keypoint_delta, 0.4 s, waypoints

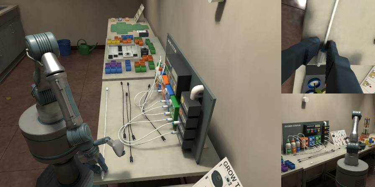R -168 831 595, 30 95 4, 95 -31 10, 18. Base. Camera 849, 0 56 83, 100 -1 0

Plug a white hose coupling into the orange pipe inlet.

R501510500518494502484505498 B500500500
